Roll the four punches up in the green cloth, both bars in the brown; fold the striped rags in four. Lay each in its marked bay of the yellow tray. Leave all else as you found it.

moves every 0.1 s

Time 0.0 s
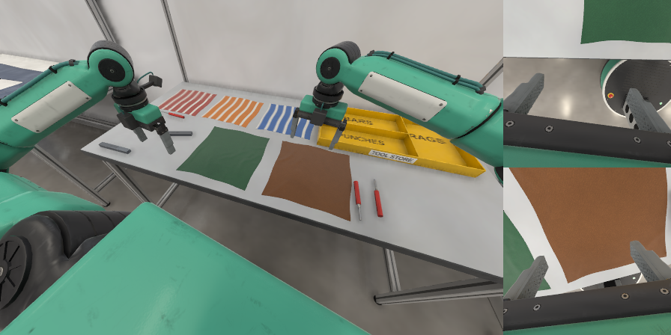C548 R551584357500600500588500452110e615543291 L432584349500600500588500452110e358562305 E528548

R500499499 L500499499
B500503501
B501512504
B501524507
B501536511
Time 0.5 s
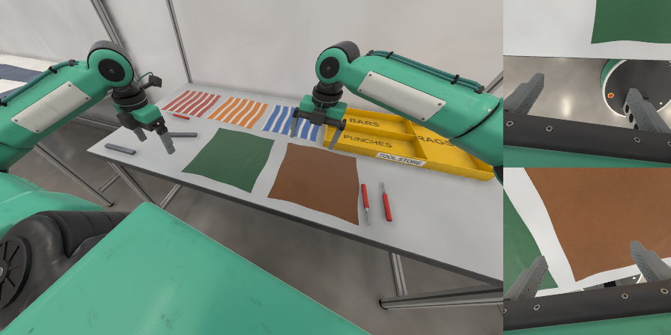C548 R550584357500600500588500452110e613543292 L431584350499600500588501452110e357562306 E528548

B502545514
R498499499 B502553516
B502558518
B502562519
B502562520
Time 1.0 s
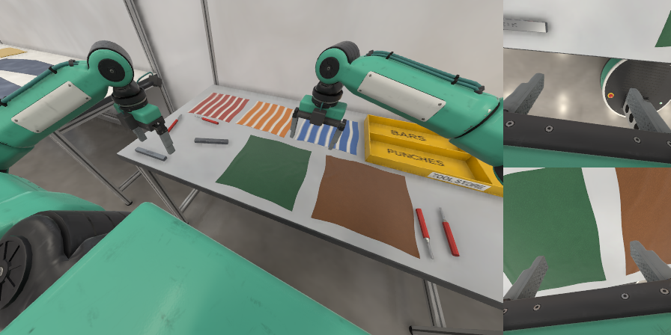C548 R551584357500600500588500452110e618543288 L431584349500600499588500452110e362562304 E528548

B502560519
B502556518
B502550516
B502542513
B502532510
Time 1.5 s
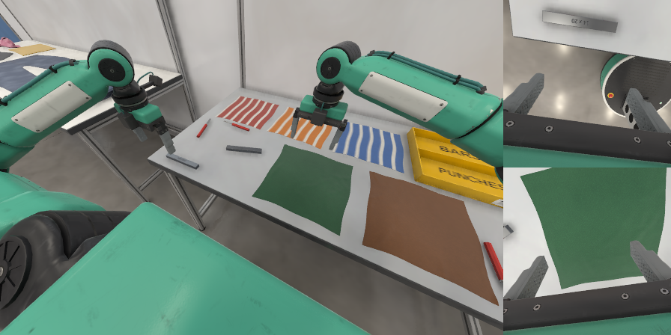C549 R552584356500600500588499452110e618543289 L432584349500600499588500452110e361562304 E528548

B501520506
hold
hold
hold
hold
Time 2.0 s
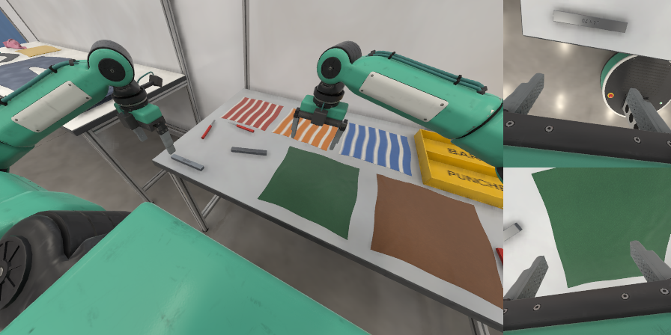C548 R551584357500600500588500452110e615543291 L432584349499600500588500452110e358562306 E528548

hold
hold
hold
L502498498
hold
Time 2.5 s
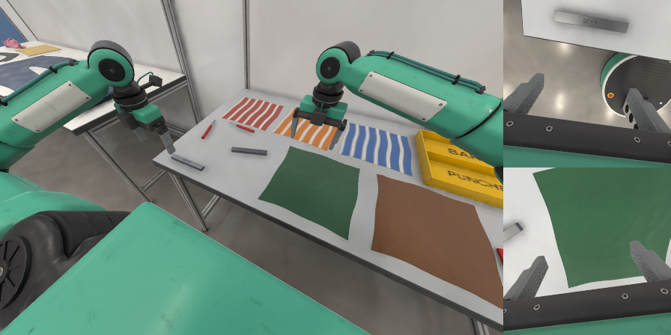C548 R551584357500600500588500452110e615543291 L432584349500600499588500452110e358562305 E528548

hold
hold
R500494499e499496501 L500494499e500494501
R501486499e499488501 L500486499e500486501
R501478498e499481501 L501478498e501480502
R500474498e499477501 L501474498e501478503
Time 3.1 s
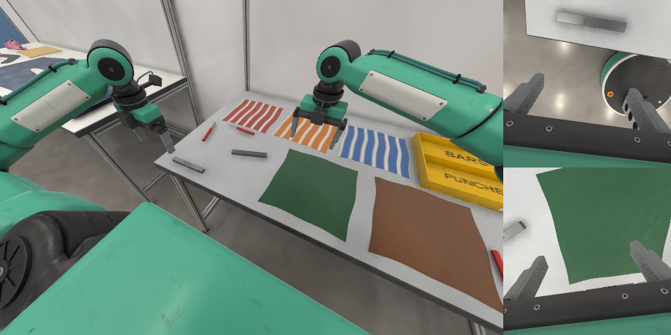C548 R551584357500600500588500452110e615541291 L432584349500600499588500452110e358561305 E528548

R500473498e498476501 L501472499e501476503
R500477499e498479501 L500476499e500477501
R501480499e499482501 L500480498e500480500
R501485499e500483501 L500485498e499481498
R500492498 Le499489498
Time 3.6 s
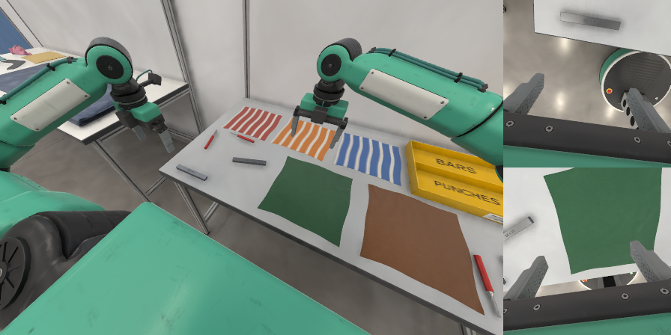C548 R551584357500600500588500452110e615543291 L432583349500600499588500452110e358562305 E528548

hold
hold
L501497500
hold
E498500
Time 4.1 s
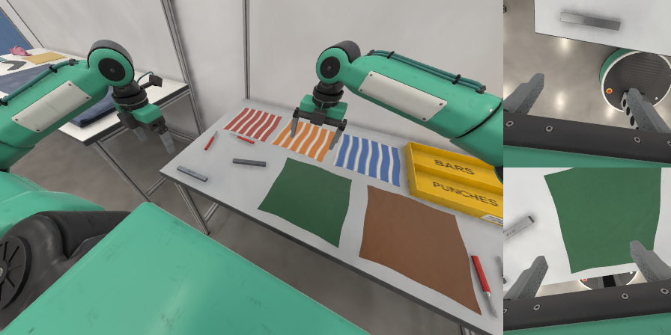C548 R551584356500600500588500452110e615543291 L432584349500600499588500452110e358562305 E528548

E481502
E453506
E423510
E407513
E411512
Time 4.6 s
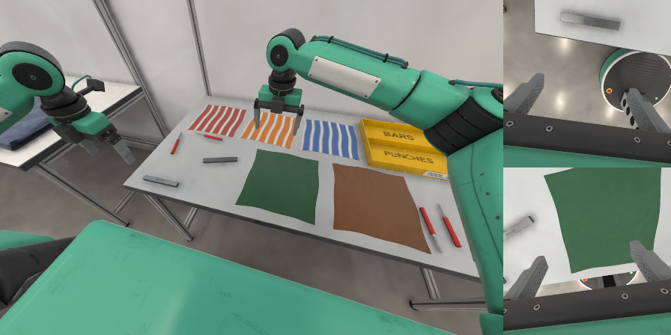C550 R516584365500600500597500477110e596542319 L404583327500600499597500478110e345561264 E513550

E437508
hold
hold
hold
hold
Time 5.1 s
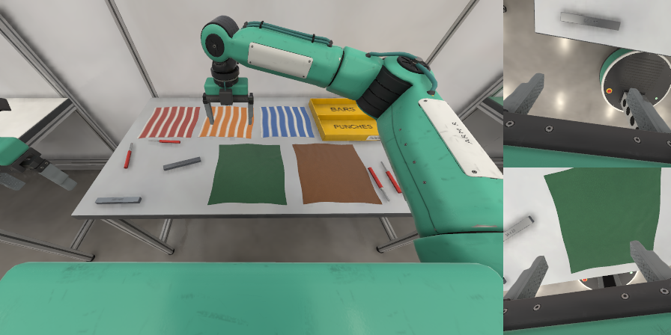C552 R488583365500600500600500499110e575542338 L386583303500600499600500499110e342561229 E500552

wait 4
L501499499
L500500499
L499501500500501499500
L498501501500501498500
L498501501
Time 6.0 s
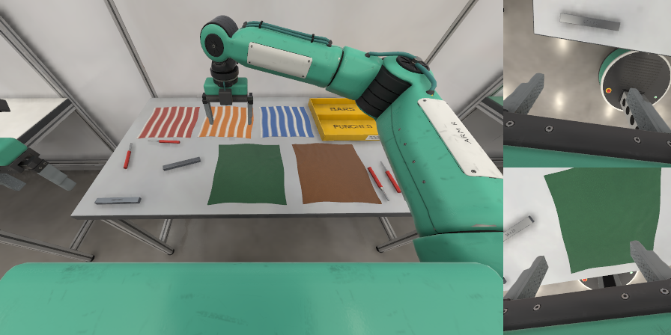C552 R488583365500600500600500499110e575542338 L385584304502600499600498498110e342561229 E500552

L498502502501501498500e501504500
L497503503501502497500e501507500
L496503503501502497500
L496504503501501497500e501508500
L496505504501502497500e501510501
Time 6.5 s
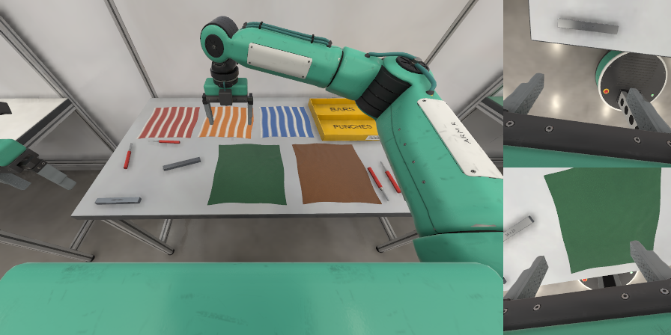C552 R488583365500600500600500499110e575542338 L383586306508600500600492495110e342565228 E500552

L496506506501502496500e501510502
L496507506501503496500e501509501
L496508506501503496500e501511501
L496509507502503495500e502512501
L496510509502504495500e502514503
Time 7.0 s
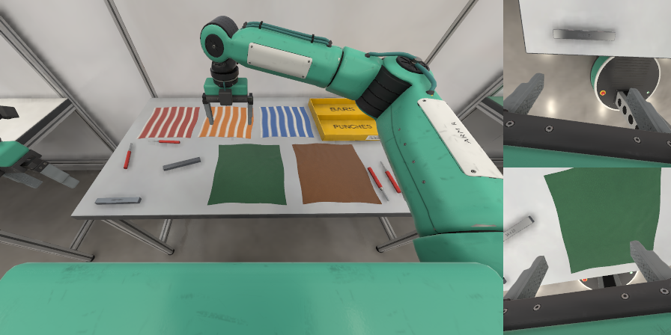C552 R488583365500600500600500499110e575542338 L380592310517599502598484489110e343572228 E500552

L497511510502505495500e502513505
L498513511502505495500e502514505
L499513512503505494500e503515507
L500514513503506494500e503516508
R501499499 L502515514503507494500e503515509
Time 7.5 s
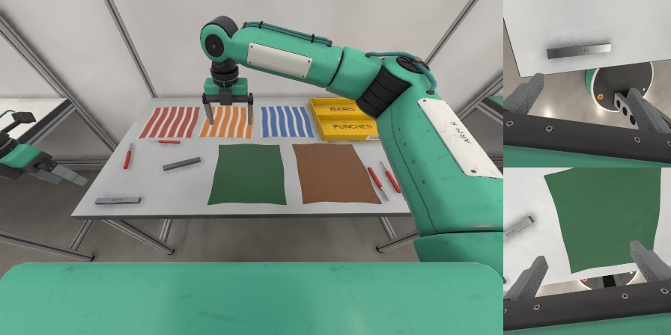C552 R488583365500600500600500499110e575542338 L379599317527596503594474479110e345580231 E500552

L503515516503507495500e503514512
L505516517503508495500e504516514
L507516519504509495500e505517516
L509516520504509495500e505515518
L511516521504509495500e505514520
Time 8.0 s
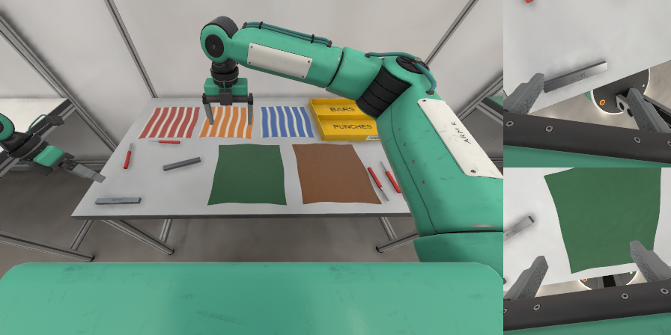C552 R488583365500600500600500499110e575542338 L383609329538592503585466460110e347589239 E500552

L512515523505510496500e506513522
L514514524505511496500e506512524
L516513525505511497500
L518512525505511498500
L519511526505512498500e508507529
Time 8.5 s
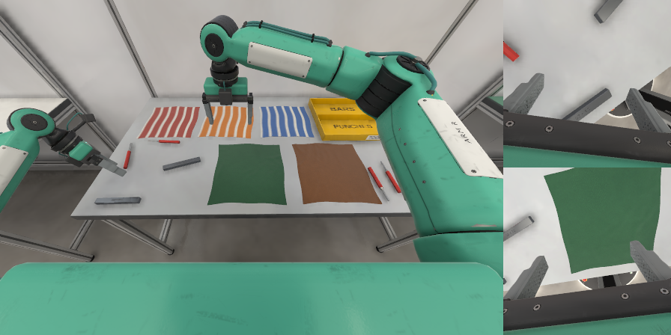C552 R488583365500600500600500499110e575542338 L391617343545589502572465440110e351595253 E500552

L520510526505512499500e507503529
L520508526506513500500e508501530
L520506526506513500500e508499531
L520505526505513501500e508496531
L519503525505512502500e509495531
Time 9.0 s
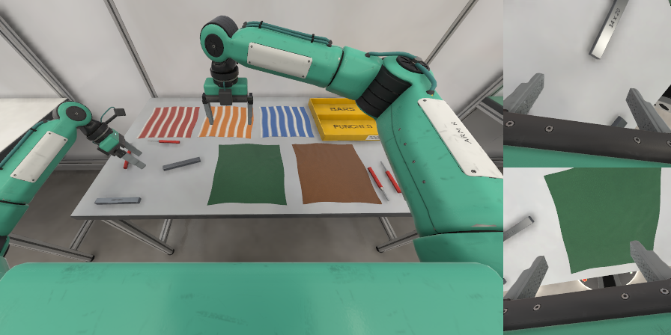C552 R488583365500600500600500499110e575542337 L402622358545590498554471421110e355595269 E500552

L518501525506512503500e509493530
L517501524506513504500e509490530
L516500523505513504500e509488529
L514498522505512505500e509487528
L512497522505511505500e509485527
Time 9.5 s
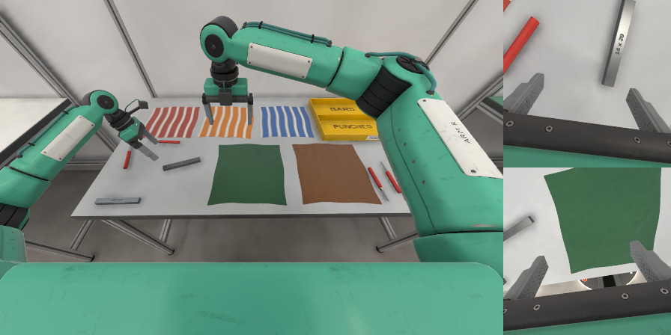C552 R488583365500600500600500499110e575542337 L411622371537593497534483408110e359589285 E500552

L510497521504511506500e510485526
L507496519504511506500e509483524
L505495518503510506500e509482522
L502494517503509507500e509481521
L501494516503509507500e509480520
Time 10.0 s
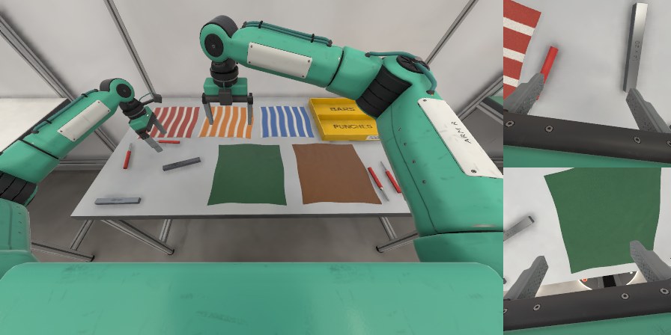C552 R487583365500600500600500499110e575542337 L413621382525597496517491402110e364579297 E500552

L500492515503509507500e508481516
L498491514503508507500e508481515
L496491513502507507500e508481514
L495491511502506506500e508483514
L495490510502505506500e507484511
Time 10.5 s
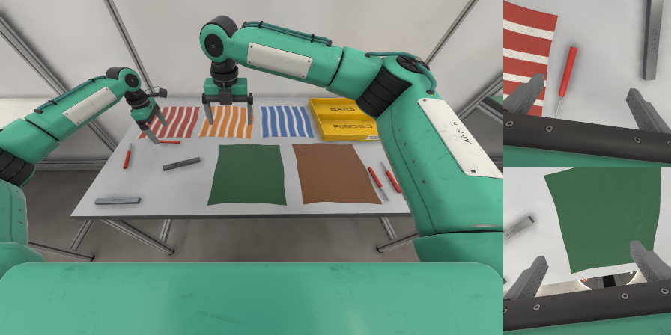C552 R487583365500600500600500499110e575542337 L410617390512599497503497400110e367568304 E500552

R501499499 L495490510502505506500e507484510
L494490509502505505500e507485510
L494491507502504505500e506489508
L495491506501503504500e505490505
L496492504501502503500e505492506
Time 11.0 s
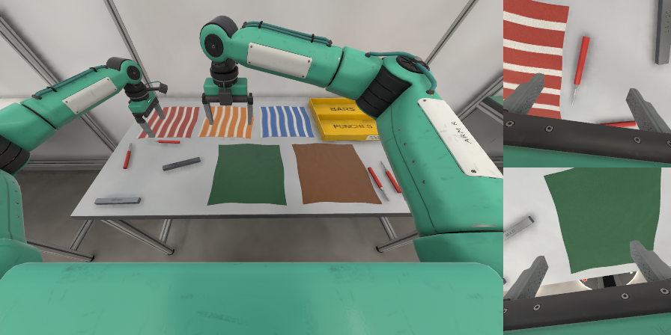C552 R487583365500600500600500499110e575542337 L407612395503600499496499400110e369560308 E500552

L497493503501502503500e505495506
L498495502e504496504
L499496501501500502500e504498505
Le503497504
L500499499
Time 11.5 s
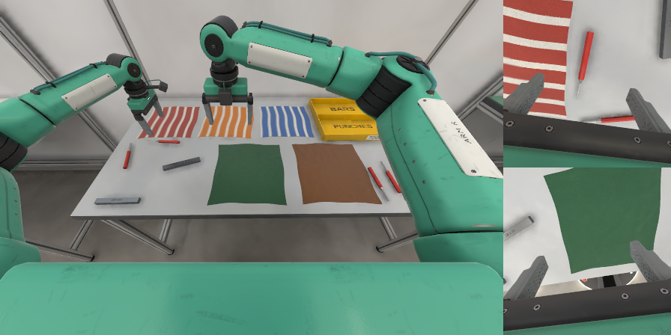C552 R487583365500600500600500499110e575542337 L406611396500600500494500400110e370557309 E500552

L500498499500500500500
hold
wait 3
L502497498
hold
hold
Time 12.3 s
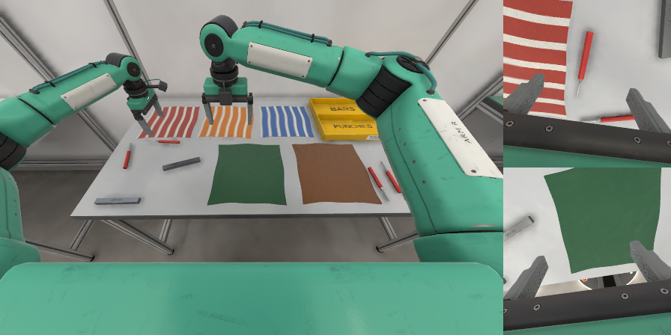C552 R487583365500600500600500499110e575542337 L406610396500600500494500400110e370557309 E500552

hold
R507500498 L501504500500500500488
R513501497500500500496 L501510501500500500463
R520502497 L502516502
R526504495500500500496 L501520503500501500460
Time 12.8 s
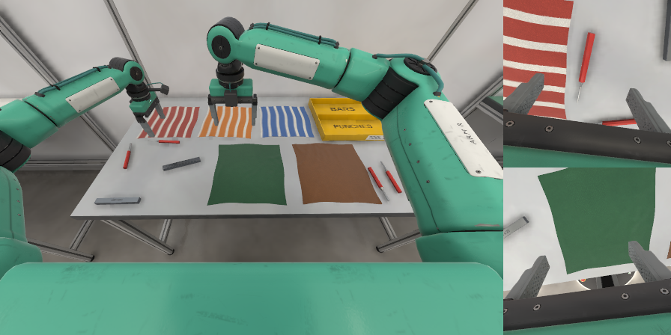C552 R492584364500600500600500499106e580543337 L406615396500600500494500400109e371559309 E500552

R535505494 L501522503500501500460
R540505494500500500496 L501520502501500500460
R544506493e540506490 L502515501501500500471
R545507492500500500496e542504487 L501509501
R546507492 L501504500
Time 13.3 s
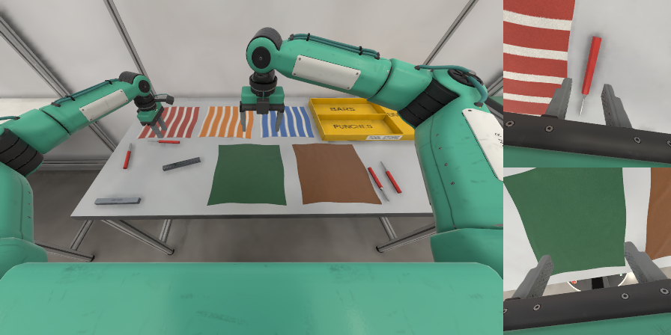C552 R514588361500600500600500499094e601546332 L406625398500600500493500400040e372563310 E500552

R546507493499500500495
R545507493
R545507493500500500496
R546507493
R546507493500500500496e536504475
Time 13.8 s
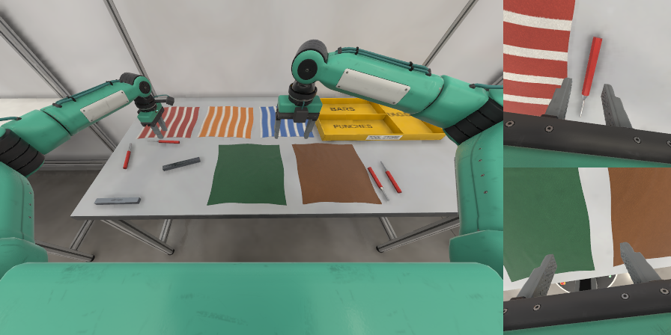C552 R539592358500600500600500499085e623550321 L406625398500600500493500400040e372564310 E500552

R545507493
R545507493500500499496
R545507493 L500499499
R545507493500500500495
R545507492
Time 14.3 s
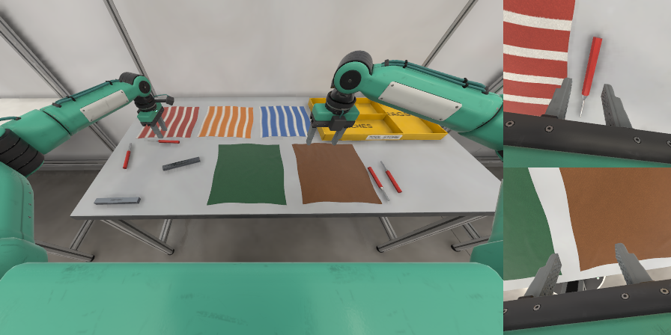C552 R561596355500600500600500499072e641553304 L406625398500600500493500400040e372563310 E500552

R545507493500500500496e524502469
R545507493e523501468
R545507493500500499496e521503468
R545507493e518503469
R545507493500500500496
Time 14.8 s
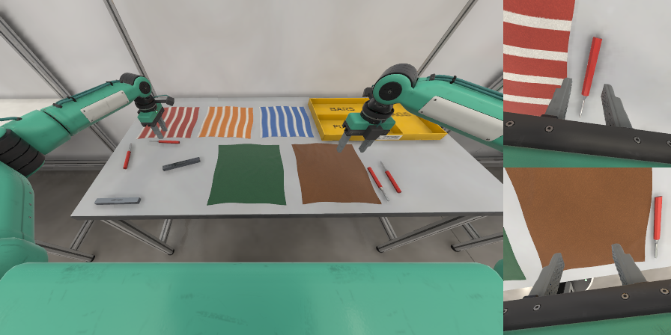C552 R589601351500600500600500500064e654554285 L406626398500600500493500400040e372564310 E500552

R545506493
R545507493500500500495
R544507493
R544507493500500499496
R544507493
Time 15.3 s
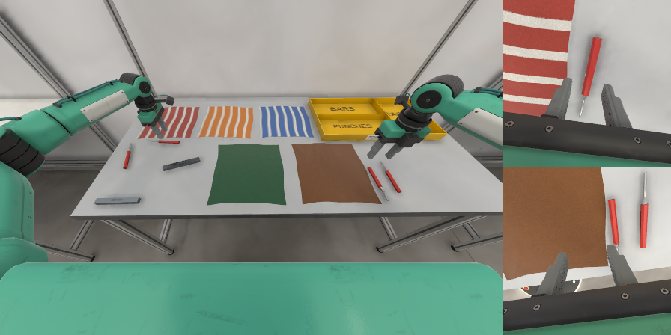C552 R613605347500600500600500500051e661556267 L406625398500600500493500400040e372564311 E500552

R543509494500500500496
R540514495
R536520496500500500496
R531525497
R525527498
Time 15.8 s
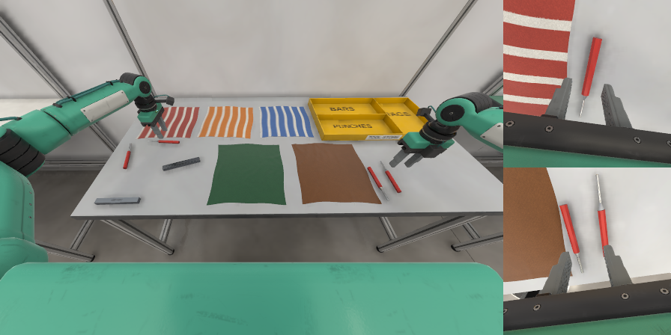C552 R635615345499600500600501500043e664557257 L406625398500600500493500400040e371564311 E500552

R519524499
R515520499501500499497
R510514499
R506509499
R503503499500500500500
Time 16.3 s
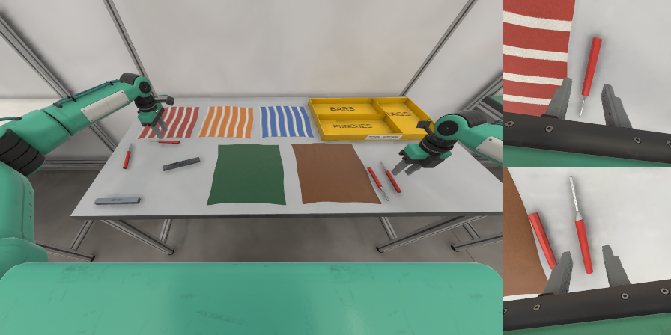C552 R642626345500600500600500500040e664558255 L406625398500600500493500400040e371564311 E500552

hold
hold
R499499499
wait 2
R499498499 L499500499
L498500499
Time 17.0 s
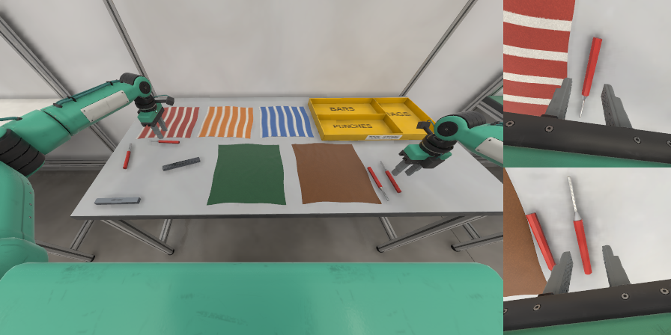C552 R643626345500600500600500500040e664558255 L405626398500600500493500400040e371564311 E500552

hold
R499499499
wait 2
R498503499500500500497 L500504498500500500497
R497508499 L500508498500500500494
R497512500500500500497 L500512497
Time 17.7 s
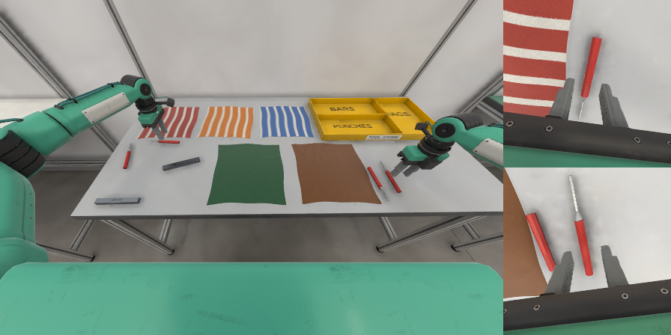C552 R642628344500600500600500500037e664558255 L405628398500600500493500400034e371565311 E500552

R497513501 L501513497
R497511500500501500500e500498506 L500512497
R498509499e499499505 L500509498
R499507499 L500508499
R499509499 L500508499
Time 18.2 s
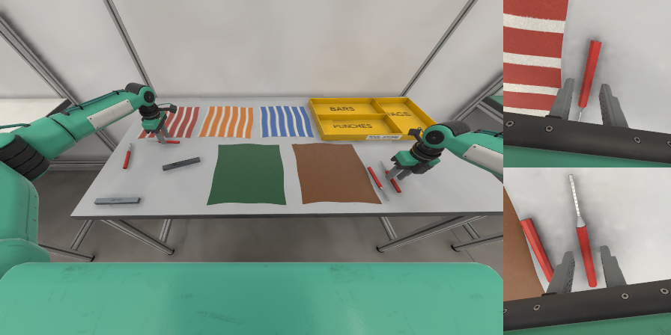C552 R641634345500600500600500499035e664559257 L406634397500600500493500400034e372567310 E500552

R499508500 L500508499
R499506499 L499507499
L499504499
R500500499
hold
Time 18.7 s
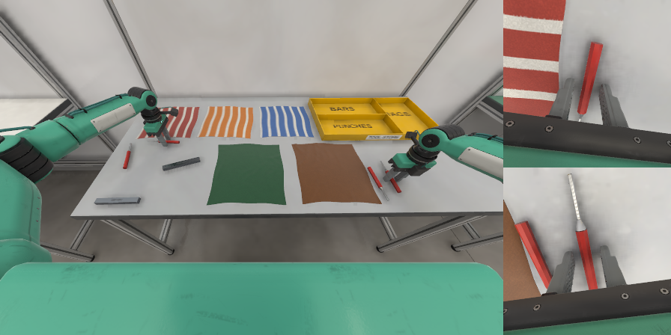C552 R641637345500600500600500499034e664559258 L406637397500600500493500400034e372569310 E500552

hold
R500500499500500500466 L500499499500501500466
R500499499
R499499499
hold
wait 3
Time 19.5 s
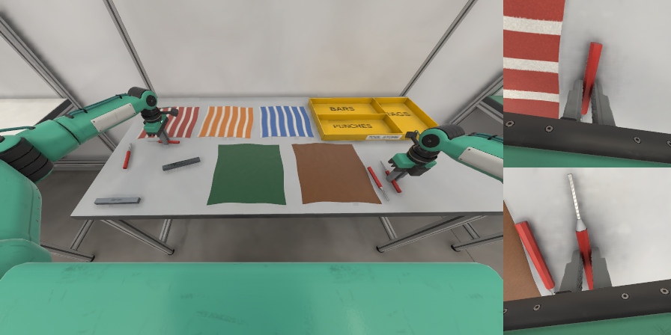C552 R641637345500600500600500499013e664559258 L406637397500600500493500400012e372569310 E500552

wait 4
R499494499 L500497499
R499487499 L500495499
R500479499 L499493499
R499474499 L499493499
R493472499500499500500 L500492499
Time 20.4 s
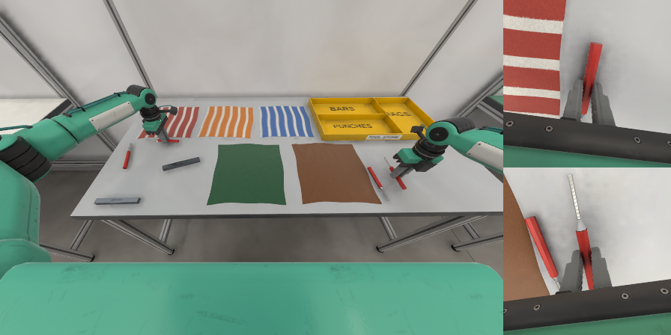C552 R641629345500600500600500499013e664558256 L406635397500600500493500400012e372568310 E500552

R486473499500497500500 L500490499e501495501
R476479499500492500500 L499489499e501493502
R466488498500488500500 L499488499
R459494497500486500500 L500487499
R456497497500485500500 L500485499
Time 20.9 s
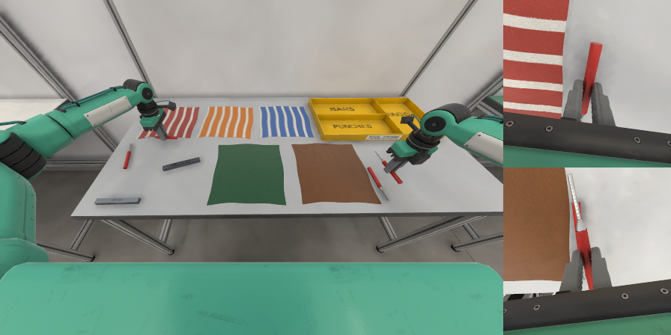C552 R626621344500600500599500516013e663558260 L406630397500600500493500400012e371565310 E500552

R454499497500485500500 L500485498
R454499497500485500500 L501485497
R454499497500486500500e492502527 L502485496
R455499498500486500500e492500527 L503485495
R455498498500485501500 L504487493
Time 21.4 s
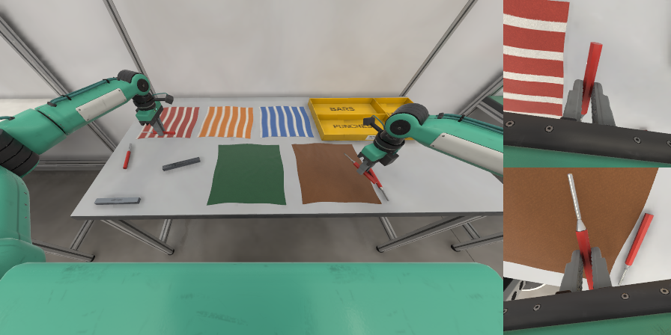C552 R601621344500600500590500543013e660559272 L407622396500600500493500400012e370562309 E500552

R455498497500485501500 L506489492
R455499497500486500500 L507492491500499500500
R455499497500486500500 L508493489
R454499497500485500500e481503535 L509495487
R455499497500485500500e478501536 L511497485500499500500
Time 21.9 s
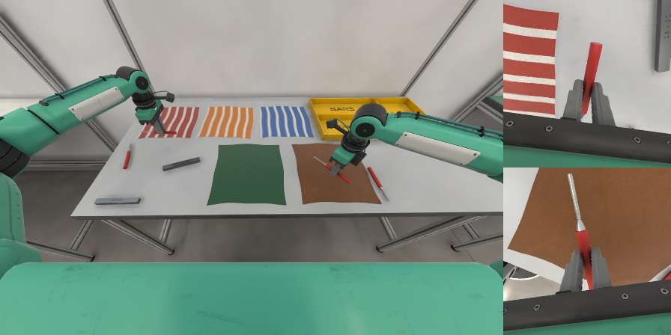C552 R576621343500600500575500566013e652561290 L411618391500600500493500400012e368561307 E500552

R455498497500485501500e476502535 L511498485
R455498497500486501500e473504535 L511499485
R455498498500486500500e471505535 L512499484
R455499498500485500500e470502534 L512499484499499500500
R455499497501485501500 L512498485
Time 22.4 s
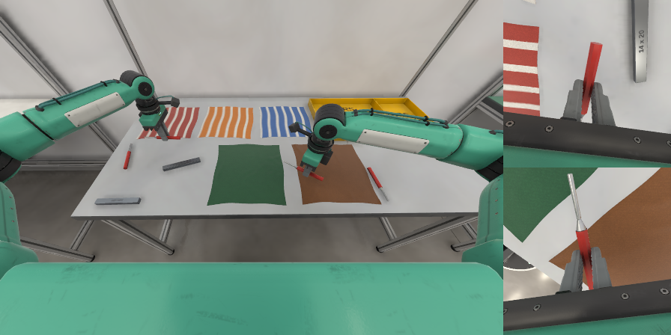C552 R553621342500600499556500583013e637563309 L417618383500600500495500400012e365561304 E500552

R455499497501486501500 L512498485
R456499497500486500500 L512498484500499499500e498497498
R456499497500485500500 L512499484
R455498497500485500500 L512498485
R456499498500486501500 L512499485500499500500
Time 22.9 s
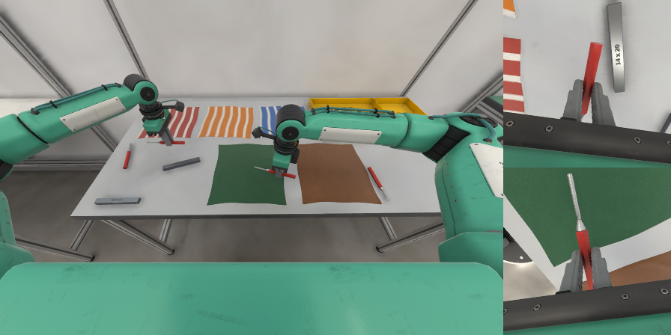C552 R526620341501600500527500596013e616564325 L424618375500600500496500400012e364561302 E500552

R456499498501486501500 L511499486
R457499497501486500500e458499519 L510499487
R464503497500487500500e465501514 L510498488
R473509498500490501500e473504509 L509498489
R485517498500495501500e484510504 L509499490
